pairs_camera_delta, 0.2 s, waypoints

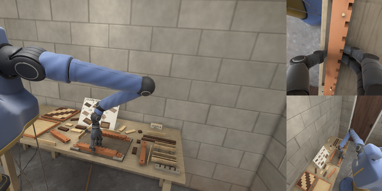R -383 422 1059, -8 97 21, 12 -20 97, 34, tips 0 -27 175, 15 31 177, -15 29 177. Base. Camera 790, 9 -95 -29

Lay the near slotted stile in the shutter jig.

position x=-1 y=+0 z=+0 rotation rx=-0.1 ry=-0.1 rz=+0.1 grip=-14 thumb thumb_x=+0 thumb_y=+5 thumb_z=-1 index index_x=+0 index_y=-5 index_z=-1 middle middle_x=+0 middle_y=-5 middle_z=-1
